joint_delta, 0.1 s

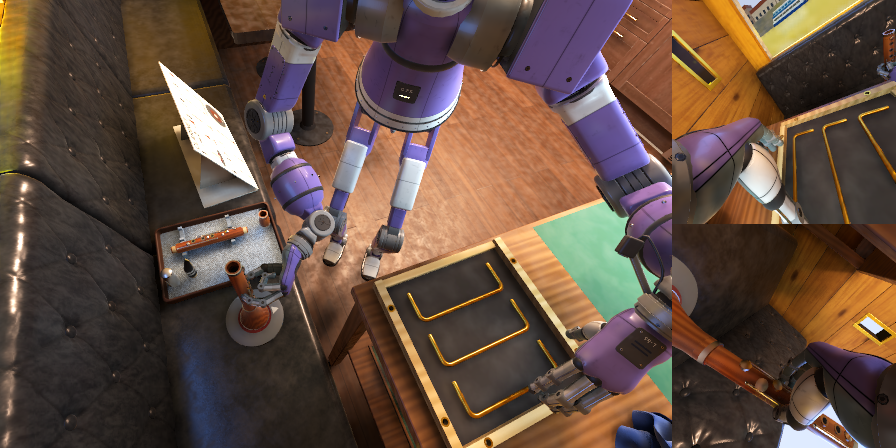R joints 36 24 -55 86 -78 -69 21, 492 -206 241, 57 -82 -1, 82 57 -1, 23, tips 13 28 124, 25 65 125, 5 66 125, -10 43 56. L joints 49 56 0 108 70 -82 -11, 500 340 447, -1 1 -100, -88 48 1, 96, tips 15 12 123, 21 -106 124, 4 -106 125, -13 -107 122. Torso joints 370. Base. Camera 679 -9 936, -51 -7 -86, -29 95 9

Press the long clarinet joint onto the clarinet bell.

R499496498485507505501485t506543478i496476490m500480491r500500500 L503499498499499499500500 B500500500
